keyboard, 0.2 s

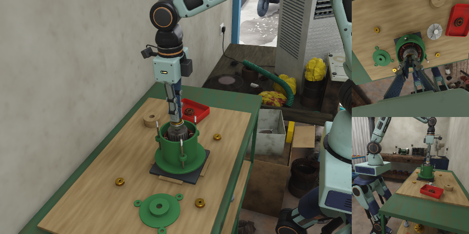R -34 479 708, 0 100 0, 37 0 93, 11. Base. Camera 683, -4 57 82, 100 7 0

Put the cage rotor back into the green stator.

> f3 s1 x11
